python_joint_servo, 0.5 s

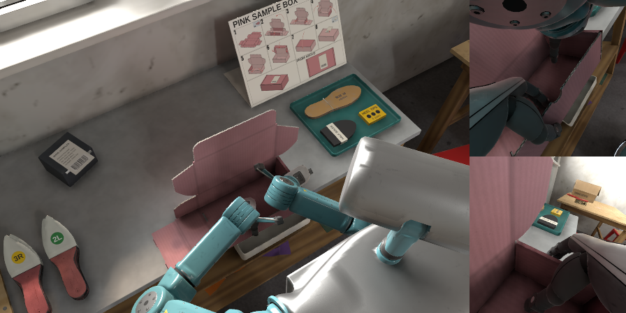R joints 26 0 -42 97 -36 -115 123, 474 -139 816, 43 -2 -90, 1 -100 2, 84, tips 15 -2 125, 21 101 126, 5 94 126. L joints 49 27 -70 112 34 -76 55, 401 25 805, -25 -8 -96, -90 39 20, 32, tips 16 -27 123, 21 -66 124, 5 -83 124. Torso joints 294. Base. Camera -29 344 1931, 49 -29 -82, -51 -86 0
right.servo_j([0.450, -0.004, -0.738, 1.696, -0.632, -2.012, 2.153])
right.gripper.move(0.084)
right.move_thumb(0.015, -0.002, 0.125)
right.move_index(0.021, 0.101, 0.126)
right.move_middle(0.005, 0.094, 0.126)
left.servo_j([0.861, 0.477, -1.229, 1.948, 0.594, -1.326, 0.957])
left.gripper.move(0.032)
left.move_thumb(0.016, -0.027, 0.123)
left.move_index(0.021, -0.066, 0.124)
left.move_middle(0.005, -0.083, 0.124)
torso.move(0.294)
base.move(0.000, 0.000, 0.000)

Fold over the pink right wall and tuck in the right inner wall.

right.servo_j([0.449, -0.008, -0.726, 1.689, -0.619, -2.016, 2.144])
right.gripper.move(0.085)
right.move_thumb(0.015, -0.003, 0.125)
right.move_index(0.021, 0.100, 0.125)
right.move_middle(0.005, 0.097, 0.126)
left.servo_j([0.858, 0.476, -1.230, 1.939, 0.606, -1.327, 0.954])
left.gripper.move(0.030)
left.move_thumb(0.015, -0.027, 0.124)
left.move_index(0.021, -0.067, 0.125)
left.move_middle(0.004, -0.077, 0.125)
